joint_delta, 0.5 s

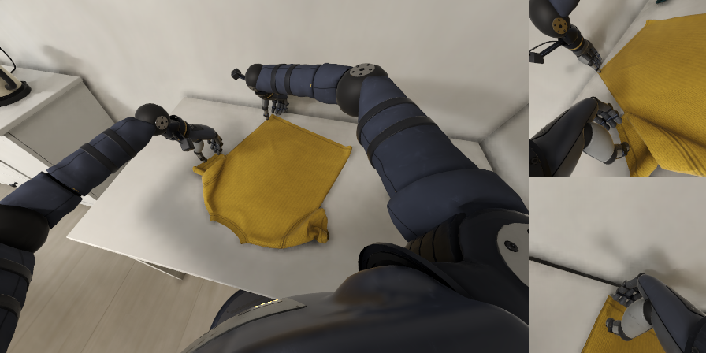R joints 88 23 -110 51 63 -72 95, 727 -298 35, 0 0 -100, 55 -83 0, 33, tips 16 23 124, 21 71 126, 4 71 125, -12 71 121, -28 73 109. L joints 70 19 -76 75 79 -56 -15, 598 -25 35, 0 0 -100, -40 91 0, 35, tips 14 -22 125, 21 -72 125, 4 -72 125, -12 -72 122, -27 -74 109. Torso joints 612. Base. Head -22 54. Camera 118 -27 534, 54 -22 -81, -37 -93 0

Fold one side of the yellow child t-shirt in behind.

R491496500492496507502499t500500500i500500500m500500500r500500500l500500500 L493500498497496507497499t500500500i500500500l500500500 B500500500 E501500
